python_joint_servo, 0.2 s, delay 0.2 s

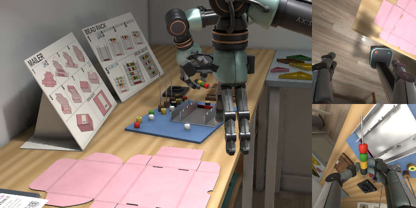R joints -3 24 87 8 -104 -27, 316 -448 113, -35 -26 -90, 83 36 -42, 12, tips 0 -15 145, 12 14 146, -12 14 147. L joints -1 36 115 38 -108 105, 396 363 261, 0 0 -100, 0 -100 0, 126, tips 0 75 145, 12 -74 147, -12 -74 147. Torso joints 931. Base. Camera 586 1206 599, -7 -95 -32, -100 8 -2
right.servo_j([-0.052, 0.417, 1.510, 0.138, -1.812, -0.469])
right.gripper.move(0.012)
right.move_thumb(0.000, -0.015, 0.145)
right.move_index(0.012, 0.014, 0.146)
right.move_middle(-0.012, 0.014, 0.147)
left.servo_j([-0.026, 0.623, 2.003, 0.664, -1.893, 1.832])
left.gripper.move(0.126)
left.move_thumb(0.000, 0.075, 0.145)
left.move_index(0.012, -0.074, 0.147)
left.move_middle(-0.012, -0.074, 0.147)
torso.move(0.931)
base.move(0.000, 0.000, 0.000)

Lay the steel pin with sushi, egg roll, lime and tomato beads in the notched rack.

right.servo_j([-0.297, 0.621, 1.725, 0.500, -1.487, 0.191])
right.gripper.move(0.000)
right.move_thumb(0.000, -0.007, 0.142)
right.move_index(0.012, 0.009, 0.145)
right.move_middle(-0.012, 0.006, 0.144)
left.servo_j([-0.025, 0.622, 2.001, 0.663, -1.893, 1.831])
